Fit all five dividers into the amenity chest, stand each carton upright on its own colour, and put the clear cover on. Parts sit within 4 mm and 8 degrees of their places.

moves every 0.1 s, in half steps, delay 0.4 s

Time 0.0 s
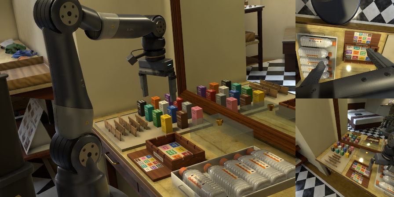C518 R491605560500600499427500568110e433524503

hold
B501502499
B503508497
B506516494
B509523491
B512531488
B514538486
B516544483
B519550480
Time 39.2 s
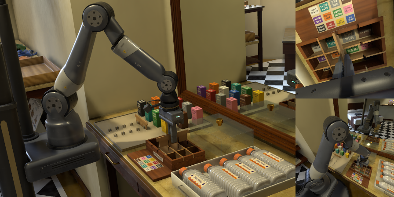C518 R499661597499600500459499591003e445539609

R498508501
R501502502
R503502501
R501504502
R498508501
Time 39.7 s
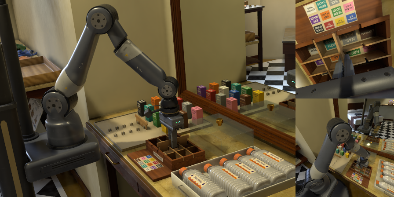C518 R499666597499600500459499591003e448541608

hold
R498502501
hold
R499502498
R498502496
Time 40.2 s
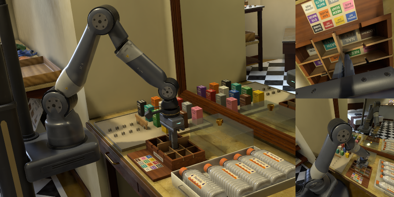C518 R499667598499600500459500591003e449542608

hold
R499506498
R500508500
R500506500
R498502501
R499500503
R499500503
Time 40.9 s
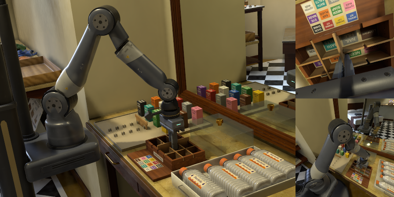C518 R499668597499600500459499591003e449543608

R498504501
R498506501
R498504501
hold
hold
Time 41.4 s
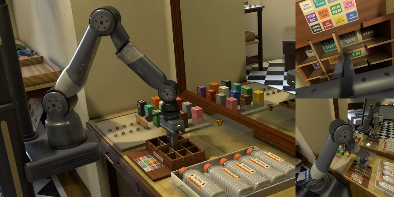C518 R499669597499600500459500591003e450543608

R500506500501500497500
R500514500
R499512498
R499506498500500500512
hold
R498498501
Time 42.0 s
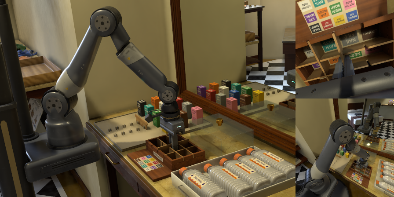C518 R499671598500600500459500591003e451544608

hold
R500496500
R500484500
R500468500
R499450503
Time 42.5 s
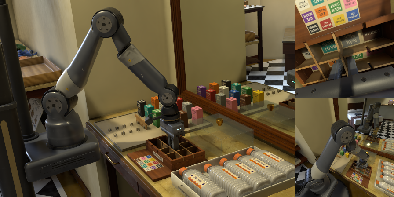C518 R499673597500600500459500591015e452545607

R495442512502502499500
R482454539502514499500
R472474570500528500505
R463488595500542500500
R458496607501552502500
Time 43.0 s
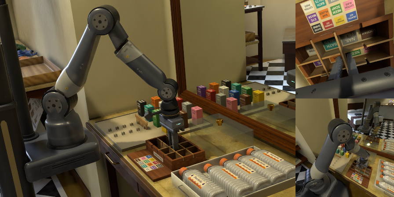C518 R499666598500600500459500591015e448541608

R456500612501562502500
R454500613501570502500
R454498613503574501500
R456500612503574501500
R456500612501574502500
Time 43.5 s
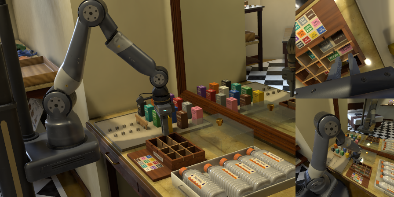C518 R492659617501600500488500599020e439535618

R458500611501572502500
R455500615503570501500
R455500615503564501500
R459500606503554501500
R463502592501542502500
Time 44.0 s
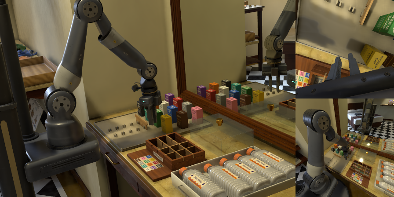C518 R480659648500600499552501585020e433533632

R475506563500526500500
R488508536502512499500
R496506514
R499502503
hold
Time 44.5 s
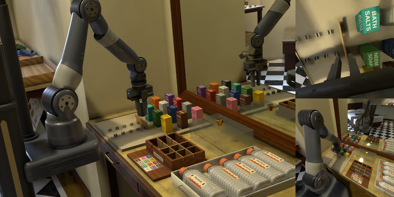C518 R469660677499600499589501546020e429534645

hold
hold
hold
R501498497
hold
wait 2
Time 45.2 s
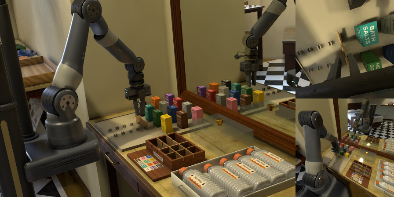C518 R468661682500600499591501542020e429536648

R499510498
R499526498
R501544497
R501554497
R499546498500502500500
R499528498500502500480
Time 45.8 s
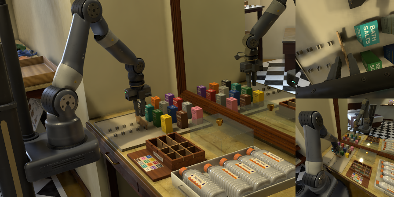C518 R468662681500600499591501542020e429536648

R499514498
R499506498
hold
hold
hold
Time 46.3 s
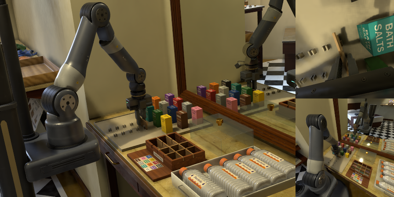C518 R468673681499600499591501541012e436541654

R500496500
R500484500
R501468497
R502448492500498500500
R507438480500494500500
R519446447500476500500
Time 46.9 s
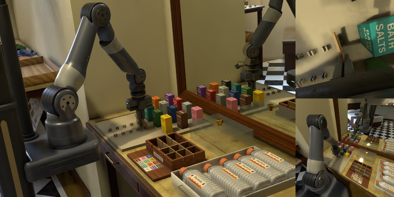C518 R468673681499600499591501541003e436542654

R530466413500458500500
R540484392500440500500
R542494389500430500500
R540500392498424501500
R538500398497424499500
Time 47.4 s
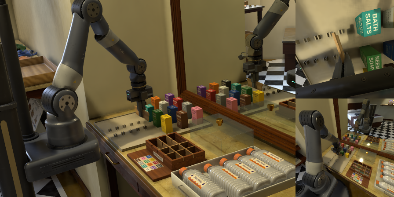C518 R471660673500600500585501552003e430535646

R537500400499424498500
R539500399499422498500
R541500394499422498500
R541500391497426499500
R540502392497436499500
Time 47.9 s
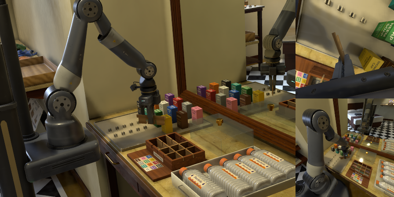C518 R481659645499600500535500594003e433533631

R535504401498448501500
R525506432500466500500
R515510460499482498500
R507508483
hold
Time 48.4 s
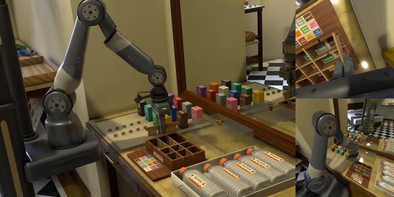C518 R491659616499600500470499596003e438535619

hold
hold
hold
hold
R498500501
hold
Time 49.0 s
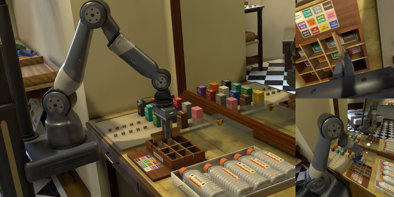C518 R494661609499600500459500591003e441536614

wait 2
R500502500
R499510503
R499522503
R500530500
R499522498
R499510498
R500500500
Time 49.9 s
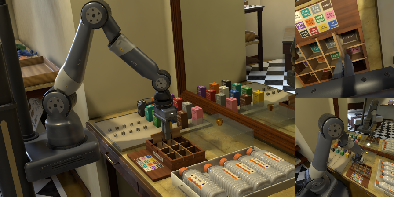C518 R494663609499600500459500591003e442537615

R501500502
R501504502
R498510501
hold
R498502501
